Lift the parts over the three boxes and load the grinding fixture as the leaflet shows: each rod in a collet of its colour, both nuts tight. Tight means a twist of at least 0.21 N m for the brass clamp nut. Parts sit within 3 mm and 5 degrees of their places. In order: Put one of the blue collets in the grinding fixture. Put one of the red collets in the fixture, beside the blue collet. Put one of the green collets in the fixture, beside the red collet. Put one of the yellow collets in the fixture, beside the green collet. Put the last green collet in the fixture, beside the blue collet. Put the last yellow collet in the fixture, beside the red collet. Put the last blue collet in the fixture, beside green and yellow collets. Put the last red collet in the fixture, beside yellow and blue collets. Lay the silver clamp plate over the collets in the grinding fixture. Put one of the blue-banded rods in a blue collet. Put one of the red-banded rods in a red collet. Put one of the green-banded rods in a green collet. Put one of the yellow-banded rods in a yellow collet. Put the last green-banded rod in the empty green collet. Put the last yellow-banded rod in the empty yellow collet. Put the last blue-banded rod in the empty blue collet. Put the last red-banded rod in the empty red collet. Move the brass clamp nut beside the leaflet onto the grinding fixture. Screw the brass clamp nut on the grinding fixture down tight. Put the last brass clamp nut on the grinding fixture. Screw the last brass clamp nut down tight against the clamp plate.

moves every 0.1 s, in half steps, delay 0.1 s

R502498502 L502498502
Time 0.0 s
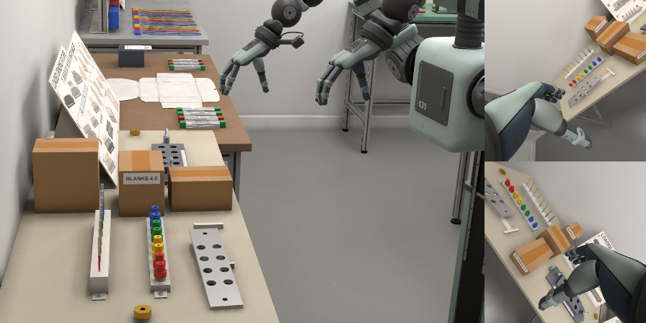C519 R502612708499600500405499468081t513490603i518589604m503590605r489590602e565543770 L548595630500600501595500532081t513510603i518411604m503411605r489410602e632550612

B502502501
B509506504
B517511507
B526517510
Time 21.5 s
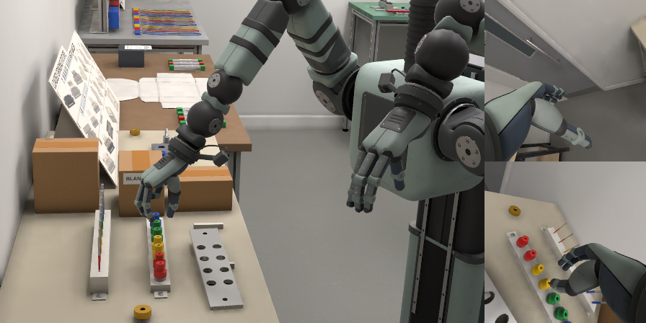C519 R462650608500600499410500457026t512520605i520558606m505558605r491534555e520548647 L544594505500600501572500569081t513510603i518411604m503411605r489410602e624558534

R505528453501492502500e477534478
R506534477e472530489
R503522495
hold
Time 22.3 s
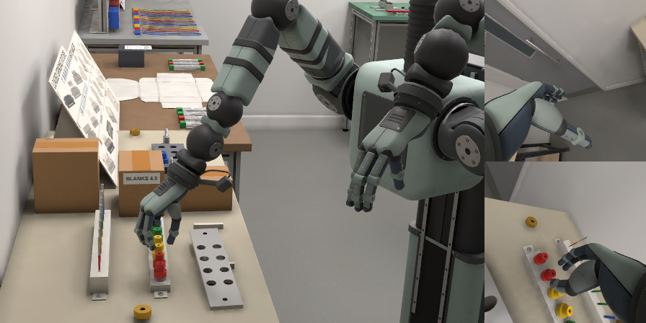C519 R463657596500600500413500451026t512520605i520558606m505558605r491534555e514555643 L544594505500600501572500569081t513510603i518411604m503411605r489410602e624558534

R499508502t500504500i500495500m500497500
R499520502t500505500i500494500m500495500
R496530501t500505500i500494500
R496530501t500505500i500494500m500495500
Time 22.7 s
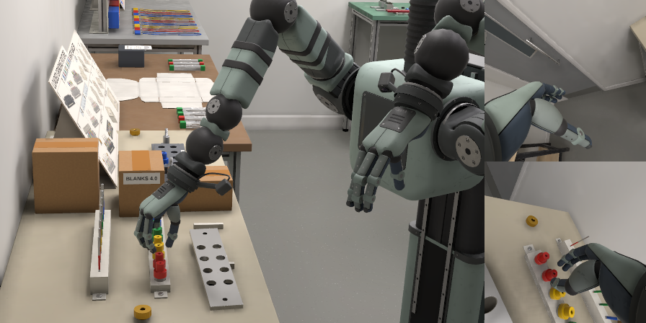C519 R463660596500600500413500451020t512522605i520555606m505556605r491534555e513557642 L544594505500600501572500569081t513510603i518411604m503411605r489410602e624558534

R498522501t500504500i500494500m500495500
R501510502t500504500i500494500m500495500
Rt500500499i500493500m500495500
Ri499499499m500495500
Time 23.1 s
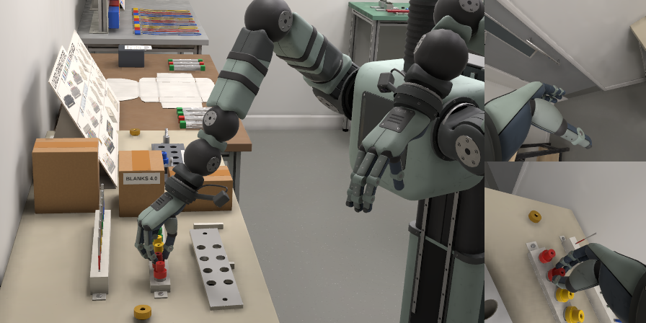C519 R462665595500600500413500451010t512526605i521548606m505550605r491534555e511560640 L544594505500600501572500569081t513510603i518411604m503411605r489410602e624558534

Rt500503500i499497499m500499500
Rt501509498i499496498m500499499r500500499
Rt501510498r500500497
R501500504t501508498
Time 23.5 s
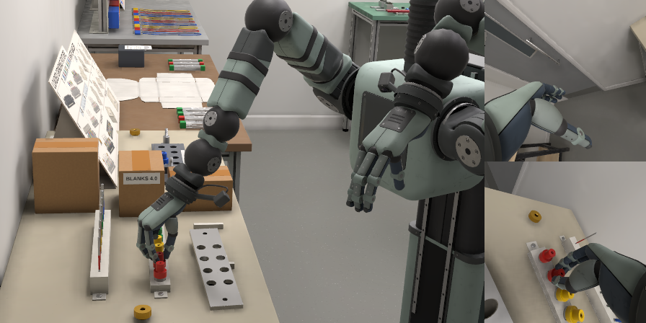C519 R462665595500600500413500451009t512526605i520547606m505548605r491534555e511560640 L544594505500600501572500569081t513510603i518411604m503411605r489410602e624558534

hold
R499500504r500500498
hold
Rr500501498
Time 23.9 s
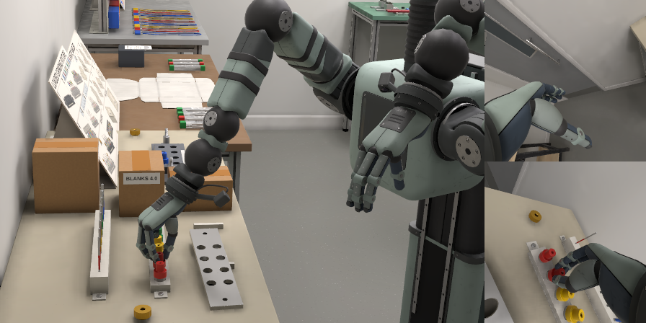C519 R462665595500600500413500451008t512527605i521547606m506548605r491534552e511560640 L544594505500600501572500569081t513510603i518411604m503411605r489410602e624558534

Rt501508498i498495498m500497499
Rr500501498
hold
hold
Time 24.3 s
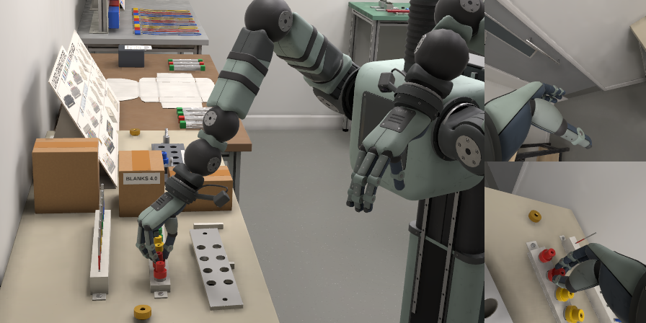C519 R462665595500600500413500451008t512527605i521547606m506548605r491535550e511560640 L544594505500600501572500569081t513510603i518411604m503411605r489410602e624558534

R501478504
R500452506
R499424517500502500500
R501408533499504498500
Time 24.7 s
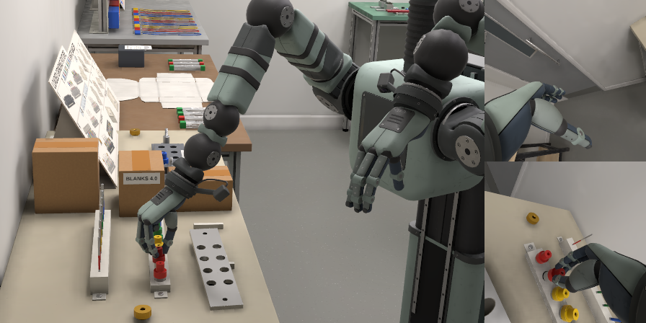C519 R462660596500600500413500451008t513527605i520547606m506548605r491535549e513557642 L543595505500600501572500569081t513510603i518411604m503411605r489410602e624558534

R500402544500506500500
R497404553500506500500
R495416570500510500500
R493434585500512500500
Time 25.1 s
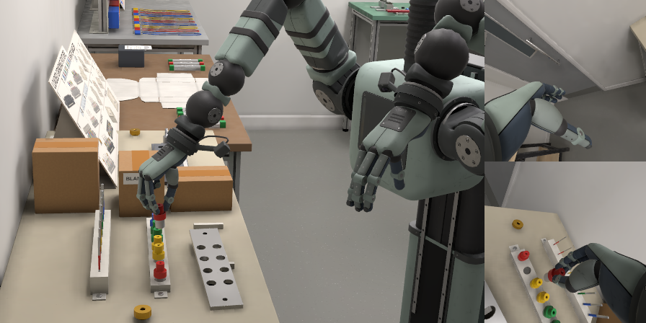C519 R462643603500600500411500454008t513527605i520547606m506548605r491535549e520544653 L544594505500600501572500569081t513510603i518411604m503411605r489410602e624558534

R491458600500514500500
R491480607500516500500
R490492611500518500500
R489496613500518500500
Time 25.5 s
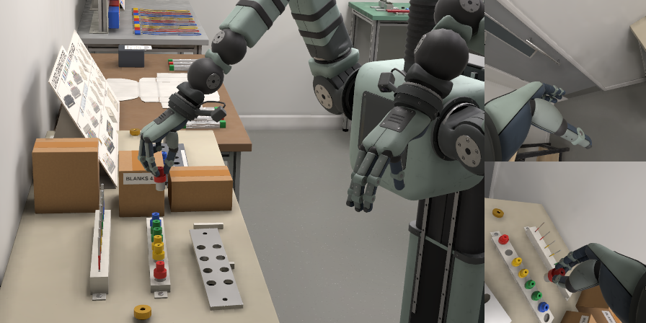C519 R460631624500600500407500464008t513527605i520547606m506548605r491535549e525536667 L544594505500600501572500569081t513510603i518411604m503411605r489410602e624558534

R488500612500516500500
R486500610500516500500
R486498612502516499500
R486498612502516499500
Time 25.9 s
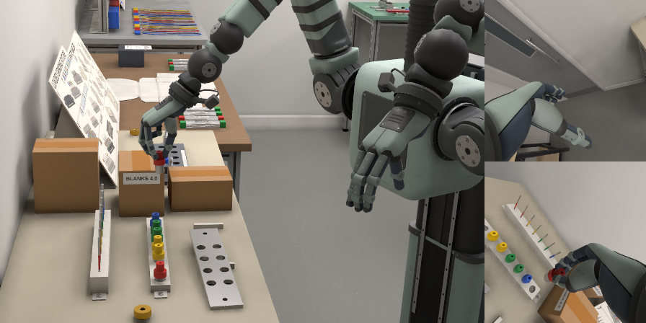C519 R457631648500600499403499476008t513527605i520547606m506548605r491535549e525534681 L544594505500600501572500569081t513510603i518411604m503411605r489410602e624558534

R488500612500516500500e506502550
R488500612500516500500e512498519
R491498613500516500500e512496497
R493496612502518499500m499496498r500501499e505496496
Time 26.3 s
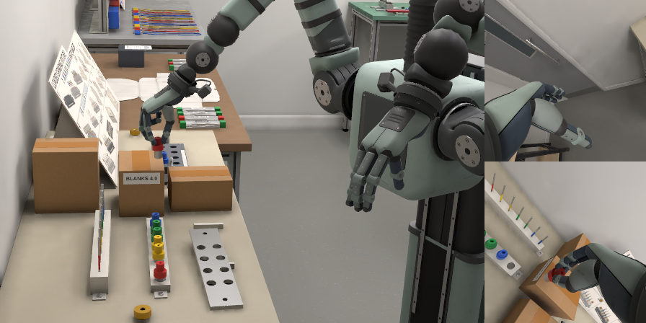C519 R454631672500600499401500488008t513527605i520547606m506548605r491535549e527534691 L544594505500600501572500569081t513510603i518411604m503411605r489410602e624558534

R496498609502518499500e498500507
R497500611500516500500e491504507
R499500613501516502500e483508499
R500500615501516502500e473510491
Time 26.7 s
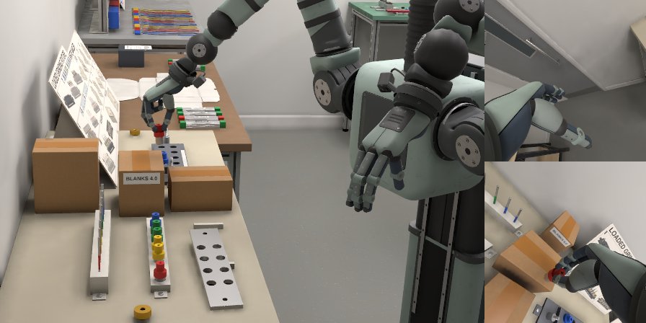C519 R453631692500600500400500499008t512527605i520547606m505548605r491536548e528534692 L544594505500600501572500569081t513510603i518411604m503411605r489410602e624558534

R500506610500516500500e459518493
R500516608500516500500e448526500
R497530607500516500500e436538508
R496542603500516500500e435544527
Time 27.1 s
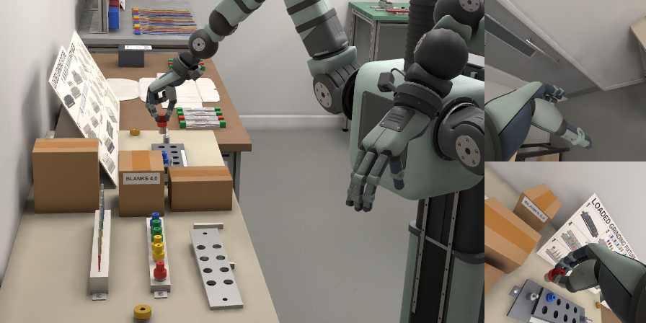C519 R453633719500600500401500512008t512527605i520547606m505548605r491536548e520537691 L544594505500600501572500569081t513510603i518411604m503411605r489410602e624558534

R497552599502516499500e448546550
R497558592502514501500e460548564
R499562582501512502500e466550564
R498560565501510502500
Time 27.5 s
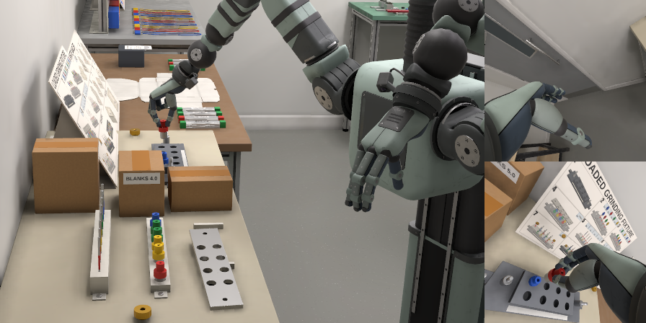C519 R451643740500600500403500523008t512527605i520547606m505548605r491536548e509547701 L543594505500600501572500569081t513510603i518411604m503411605r489410602e624558534

R499554540500506500500
R503544516
R502522501
hold
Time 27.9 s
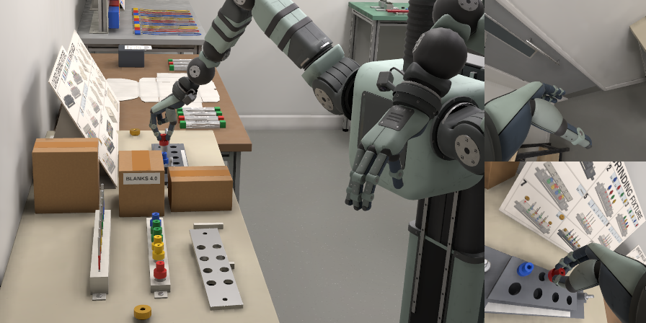C519 R451656749500600500404500528008t512527605i520547606m505548605r491536548e504556710 L543594506500600501572500569081t513510603i518411604m503411605r489410602e624558534

R504498499
hold
hold
hold
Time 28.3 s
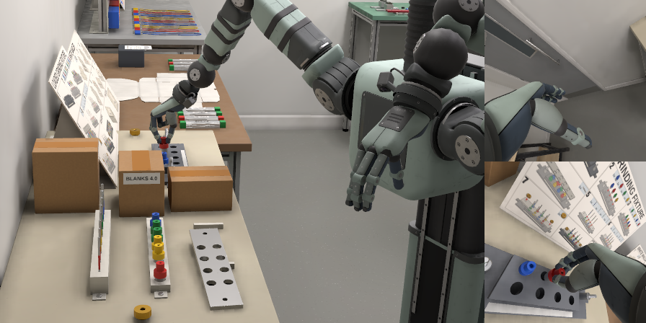C519 R451657749500600500404500528008t512527605i520547606m505548605r491536548e503557711 L544594505500600501572500569081t513510603i518411604m503411605r489410602e624558534

R502496499
R503496497t500508498m500497498
R503496497
hold
hold
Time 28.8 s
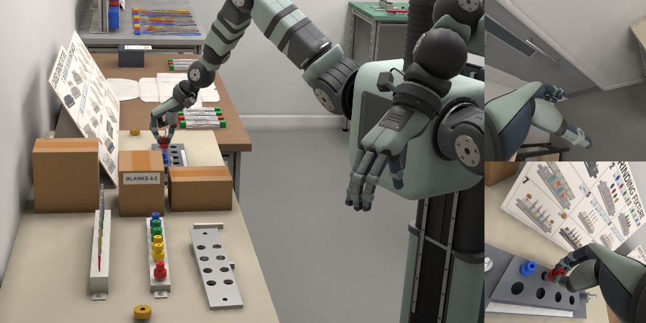C519 R451656749500600500404500528008t512527605i520547606m505548605r491536548e503556710 L543594505500600501572500569081t513510603i518411604m503411605r489410602e624558534

hold
R499504498
R496512495
R496516495
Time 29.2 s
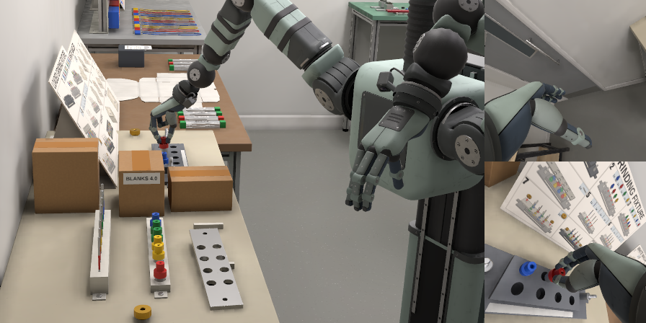C519 R451657749500600500404500528008t512527605i520547606m505548605r491536548e503557710 L543594505500600501572500569081t513510603i518411604m503411605r489410602e624558534

R499516498
hold
hold
hold
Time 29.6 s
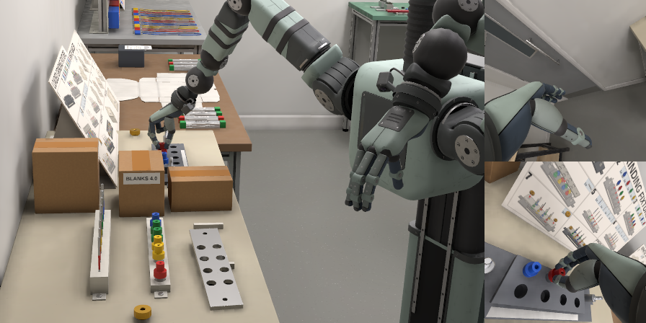C519 R450660748500600500404500528008t512527605i520547606m505548605r491536548e502559711 L543594505500600501572500569081t513510603i518411604m503411605r489410602e624558534

hold
R502498499
R502506499
R502516499
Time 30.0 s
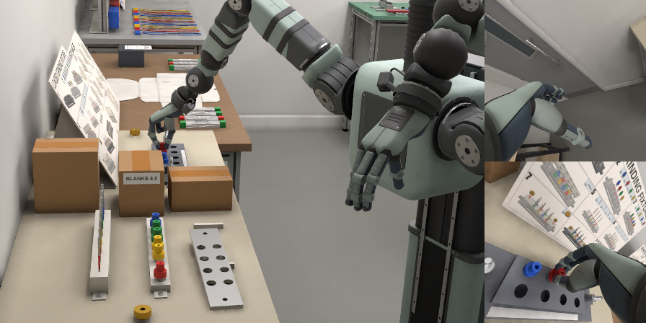C519 R450660748500600500404500528008t512527605i520547606m505548605r491536548e502559711 L543594505500600501572500569081t513510603i518411604m503411605r489410602e624558534

R502518499
hold
hold
hold
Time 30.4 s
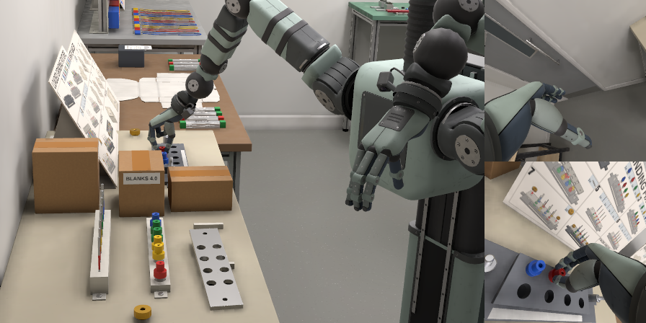C519 R450663748500600500404500528008t511527605i520546606m505548604r491536548e501560712 L543594505500600501572500569081t513510603i518411604m503411605r489410602e624558534

R502500501t501504499i500498499m500499499
Rt500499500i500499500m500499500
Ri500501500m500501500
Rt500499500
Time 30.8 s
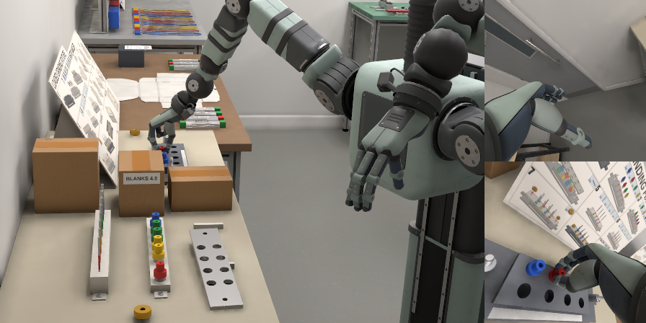C519 R450663748500600500404500528009t512526605i521547606m505548604r491536548e501561712 L543594505500600501572500569081t513510603i518411604m503411605r489410602e624558534

Ri500502500m500502500
Rt500499500i500502500m500502500
Rt500495500i500505500m500506500
Rt501491500i500511500m500511501r500499503
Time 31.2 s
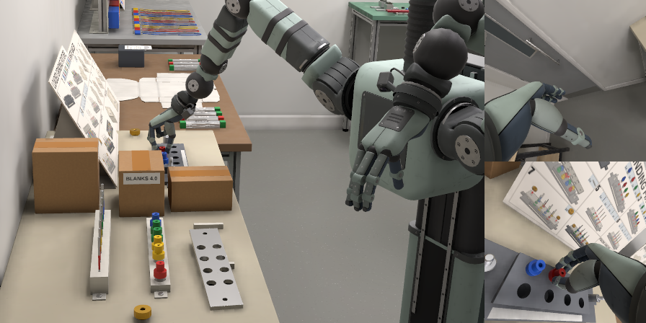C519 R450663748500600500404500528011t511525605i520548606m505549604r491536548e501561712 L543594505500600501572500569081t513510603i518411604m503411605r489410602e624558534

Rt501494500m500508501r500499504
Rt501498500i499506500r500499505
Rt501502500r500499504
Rr500499503
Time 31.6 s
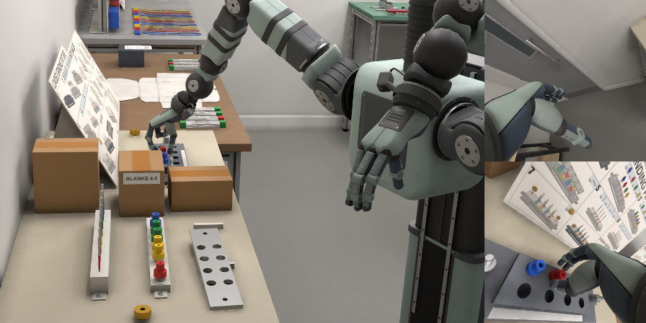C519 R450663748500600500404500528028t512518605i520558606m505559605r491535551e501561712 L543594505500600501572500569081t513510603i518411604m503411605r489410602e624558534

Rr500499502
hold
Rr500500501
hold
R503488497
R503468495
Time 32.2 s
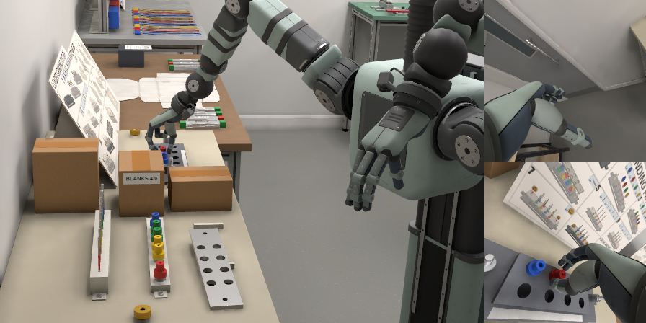C519 R450663748500600500404500528026t513520605i520559606m505559605r491534555e501561712 L543594505500600501572500569081t513510603i518411604m503411605r489410602e624558534

R504454476500498500500
R505452444500492500500
R506452421500488500500
R508450410500486500500
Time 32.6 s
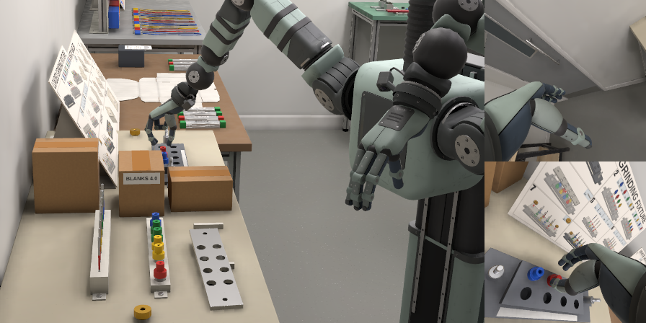C519 R450656742500600500403500525026t513520605i520559606m505559605r491534555e503554706 L543594506500600500572500569081t513510603i518411604m503411605r489410602e624558534

R509450408500484500500
R509450408498484501500
R508456406498484501500
R509466402500484500500
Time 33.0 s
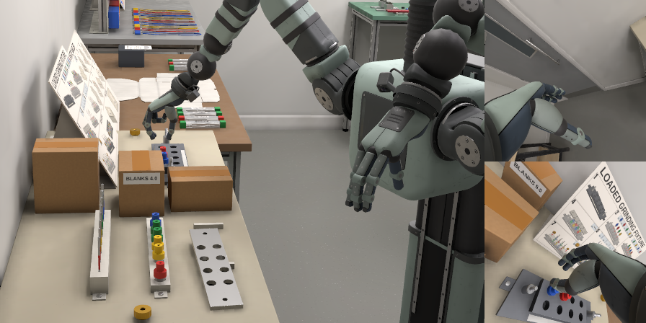C519 R452645723500600500401500514026t513520605i520559606m505559605r491534555e509545693 L543594505500600501572500569081t513510603i518411604m503411605r489410602e624558534

R509480400500484500500
R506490396500484500500
R502498398499484498500
R500500398498484499500
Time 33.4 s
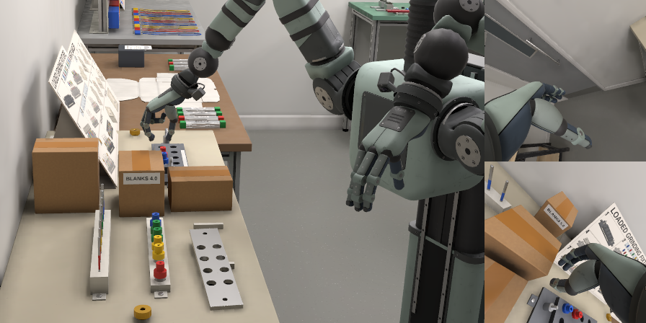C519 R453640701499600500400499503026t513520605i520559606m505559605r491534555e515540678 L544594505500600501572500569081t513510603i518411604m503411605r489410602e624558534

R502500398498484501500
R506500396498484501500
R508498398500484500500
R512498399500484500500
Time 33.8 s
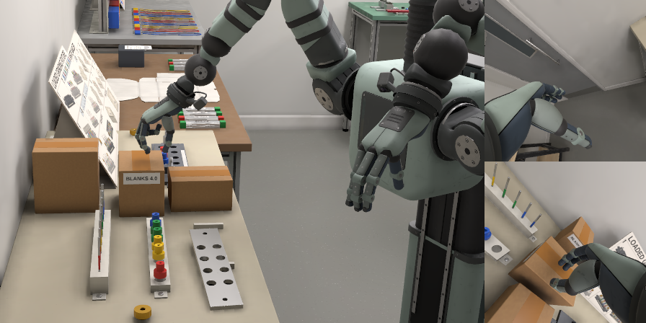C519 R453640679500600500400500491026t513520605i520559606m505559605r491534555e518540665 L544594505500600501572500569081t513510603i518411604m503411605r489410602e624558534

R515504400500484500500
R517512399498484501500
R515524402498484501500e508514464
R511538409498486501500e488514487
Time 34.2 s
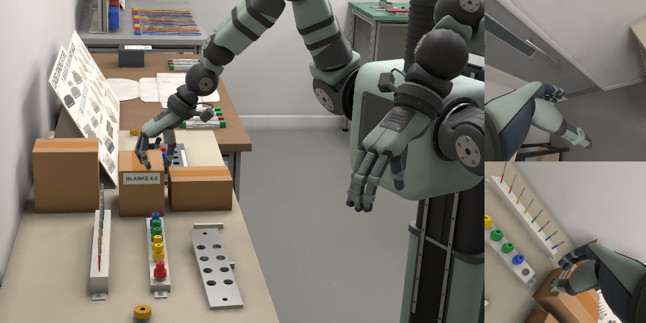C519 R456641656500600500402500479026t513520605i520559606m505559605r491534555e524542652 L544594505500600501572500569081t513510603i518411604m503411605r489410602e624558534

R508548419500486500500e474520491
R506550427500486500500e468526489
R503546445498490501500e468526489
R504542470e464524498
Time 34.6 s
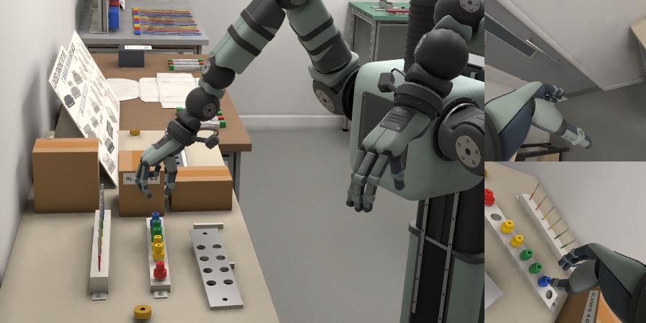C519 R458651638500600501405500468026t513520605i520559606m505559605r491534555e521546649 L544594505500600501572500569081t513510603i518411604m503411605r489410602e624558534

R504530491e470518504
R502514501
hold
hold
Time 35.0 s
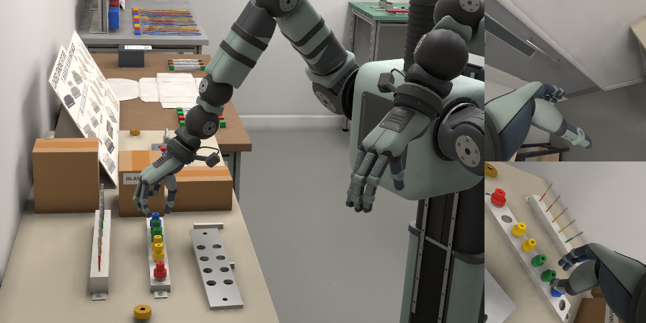C519 R458658633500600500406500467026t513520605i520559606m505559605r491534555e516549649 L544594505500600501572500569081t513510603i518411604m503411605r489410602e624558534

hold
R499498502
R499500502t500503500i500497500m500498500
R497514503t500506500i500493500m500495500
